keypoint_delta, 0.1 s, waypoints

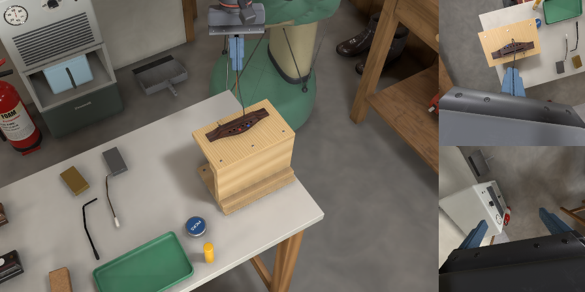R -558 728 1345, 0 100 0, 36 0 -93, 110. L 14 712 723, 1 95 -32, -100 0 -2, 0. Camera 1867, -3 81 58, 100 3 0

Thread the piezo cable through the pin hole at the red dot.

R500500499500501500500500500 L500503502506501500497501499
